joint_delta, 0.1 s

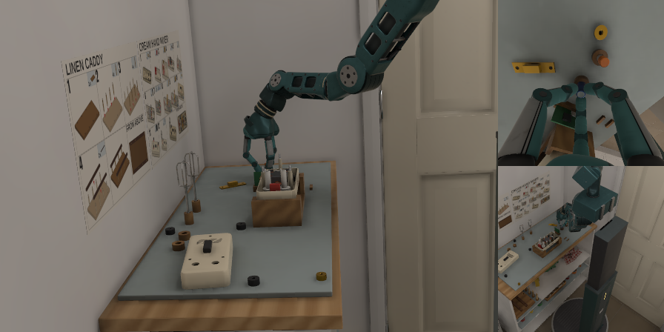R joints 41 33 56 29 -60 131, 513 -311 57, 0 0 -100, -100 0 0, 13, tips 0 -15 153, 13 7 153, -14 8 154. Torso joints 838. Base. Camera 309 1444 527, 13 -96 -25, -99 -12 -8

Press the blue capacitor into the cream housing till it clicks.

R500501498500501500487t500509495i486492492m514492492 B500500500
